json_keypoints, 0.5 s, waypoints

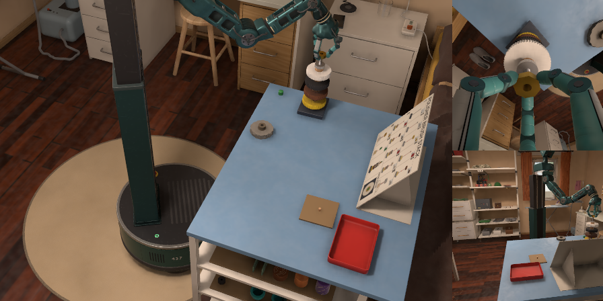R 636 11 280, 0 0 -100, -98 22 0, 30, tips 0 -23 152, 20 12 152, -20 12 152. Base. Camera 2 -1736 1545, 10 70 -70, 99 -14 1
{"arm": {"points": [635.7, 11.2, 400.4, 659.9, 5.5, 280.4, 611.2, 16.6, 280.5], "thumb": [0.0, -23.4, 151.9], "index": [19.9, 11.5, 151.7], "middle": [-20.3, 11.7, 151.6]}, "base": [0.0, 0.0, 0.000]}

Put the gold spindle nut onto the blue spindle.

{"arm": {"points": [635.8, 11.2, 393.4, 652.7, 7.1, 273.4, 618.5, 14.9, 273.4], "thumb": [0.0, -5.5, 143.8], "index": [1.0, -2.5, 140.7], "middle": [-1.3, -2.3, 140.6]}}
